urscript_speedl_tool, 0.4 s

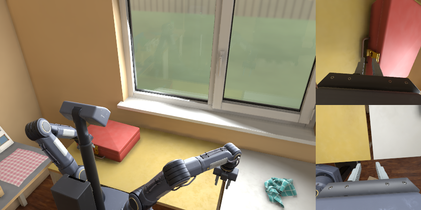R 293 1041 910, -9 100 4, 92 10 -39, 44. L -474 1140 1322, 20 89 42, 38 -46 80, 22. Base. Camera 1245, -2 52 85, 100 3 0

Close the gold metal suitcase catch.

speedl(in_tool([0.000, 0.000, 0.000, 0.00, 0.00, 0.00]), a=5) # right
rq_move(153) # right
speedl(in_tool([0.001, 0.001, -0.029, 0.14, 0.00, 0.00]), a=5) # left
rq_move(167) # left
set_base([0.000, 0.000, 0.000])
